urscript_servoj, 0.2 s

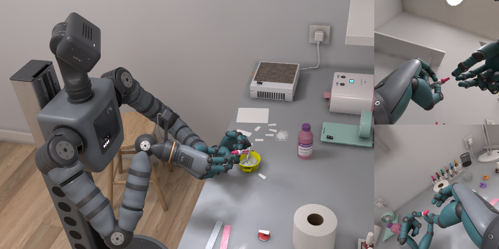R joints 38 16 -41 134 -4 -93 113, 479 -8 216, 60 69 -41, 75 -66 0, 23, tips 15 28 125, 24 65 125, 6 66 125, -10 40 66, -22 40 59. L joints 24 28 -47 92 52 47 12, 515 37 198, 69 -70 21, -16 -43 -89, 2, tips 18 -34 107, 18 -57 108, 6 -45 63, -10 -43 56, -22 -42 51. Torso joints 605. Camera 768 -909 1041, -32 74 -60, 94 32 -11
servoj([0.6579, 0.2854, -0.7149, 2.3455, -0.0663, -1.6264, 1.9796]) # right
rq_move(194) # right
set_thumb([0.015, 0.028, 0.125]) # right
set_index([0.024, 0.065, 0.125]) # right
set_middle([0.006, 0.066, 0.125]) # right
set_ring([-0.010, 0.040, 0.066]) # right
set_little([-0.022, 0.040, 0.059]) # right
servoj([0.4214, 0.4808, -0.8169, 1.6032, 0.9024, 0.8211, 0.2107]) # left
rq_move(249) # left
set_thumb([0.018, -0.034, 0.107]) # left
set_index([0.018, -0.057, 0.108]) # left
set_middle([0.006, -0.045, 0.063]) # left
set_ring([-0.010, -0.043, 0.056]) # left
set_little([-0.022, -0.042, 0.051]) # left
set_torso([0.605])

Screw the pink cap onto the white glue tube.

servoj([0.6278, 0.3592, -0.6386, 2.3314, 0.0353, -1.5242, 1.9488]) # right
set_index([0.024, 0.066, 0.125]) # right
set_ring([-0.010, 0.040, 0.065]) # right
set_little([-0.021, 0.040, 0.059]) # right
servoj([0.3766, 0.5161, -0.7669, 1.6736, 0.9736, 0.7011, 0.1471]) # left
rq_move(255) # left
set_thumb([0.018, -0.040, 0.105]) # left
set_index([0.020, -0.050, 0.104]) # left
